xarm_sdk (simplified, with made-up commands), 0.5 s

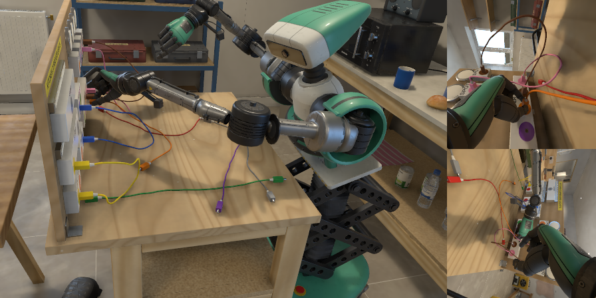R 555 -264 180, 66 -25 -71, 35 94 0, 18, tips 15 24 124, 15 70 125, 6 43 74, -10 40 66, -21 39 60. L 772 -159 64, 74 -17 -65, 0 97 -25, 1, tips 15 -36 124, 16 -58 125, 7 -45 63, -10 -42 56, -22 -42 51. Base. Camera 715 1016 569, -26 -83 -50, -96 25 9
right.set_servo_cartesian([554.9, -263.9, 180.1, -179.6, 44.6, 159.6])
right.set_gripper_position(156)
right.move_thumb(14.6, 24.0, 124.3)
right.move_index(15.2, 69.7, 125.4)
right.move_middle(6.0, 43.5, 74.3)
right.move_ring(-10.1, 40.4, 66.2)
right.move_little(-21.1, 38.8, 59.8)
left.set_servo_cartesian([772.0, -159.5, 64.5, -158.7, 46.1, -164.3])
left.set_gripper_position(7)
left.move_thumb(15.2, -35.6, 123.8)
left.move_index(15.8, -58.0, 125.1)
left.move_middle(6.8, -44.9, 63.2)
left.move_ring(-10.4, -42.0, 55.9)
left.move_little(-22.0, -41.9, 50.9)
base.move(0.0, 0.0, 0.0)

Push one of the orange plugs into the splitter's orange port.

right.set_servo_cartesian([554.6, -263.8, 180.2, -179.6, 44.6, 159.6])
right.set_gripper_position(159)
right.move_thumb(14.7, 23.8, 124.3)
right.move_index(14.6, 69.6, 125.4)
right.move_middle(6.1, 43.3, 73.7)
right.move_ring(-10.1, 40.4, 66.3)
right.move_little(-21.5, 38.8, 59.1)
left.set_servo_cartesian([782.1, -158.3, 62.0, -158.4, 46.3, -164.0])
left.set_gripper_position(0)
left.move_thumb(17.2, -52.0, 117.5)
left.move_index(18.8, -41.1, 118.2)
left.move_middle(6.7, -44.3, 63.7)
left.move_ring(-10.6, -42.2, 55.7)
left.move_little(-21.6, -41.9, 50.7)
